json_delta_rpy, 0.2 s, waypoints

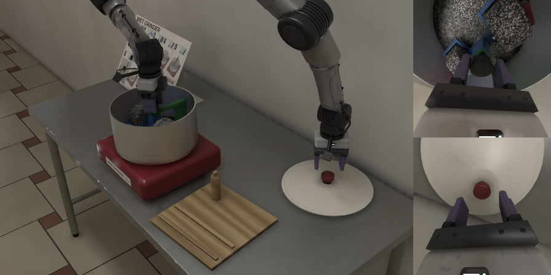R 170 -605 95, 0 -1 -100, -29 96 -1, 62. L 86 -68 234, 0 0 -100, 98 17 0, 47. Base. Camera -1054 -811 987, 75 37 -55, 42 -91 -4

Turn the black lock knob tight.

{"right": {"position": {"x": -0.2, "y": 0.1, "z": 0.0}}, "left": {"position": {"x": -0.8, "y": 0.8, "z": -0.1}, "rotation": {"roll": 0.0, "pitch": 0.0, "yaw": 25.3}}, "base": {"forward": 0.0, "left": -0.2, "turn_left": 0.0}}
